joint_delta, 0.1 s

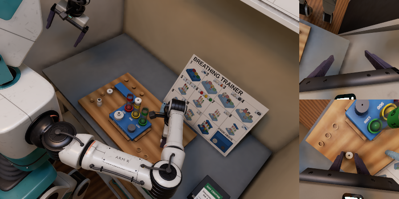R joints 92 78 -101 102 -92 80 -89, 413 -438 46, 0 0 -100, 92 39 0, 44. L joints 139 8 -137 82 -47 95 -116, 455 194 271, -12 44 -89, -30 84 45, 128. Torso joints 333. Base. Camera -121 -554 993, 57 25 -78, 55 -82 14

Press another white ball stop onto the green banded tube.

R499500500500499498501471
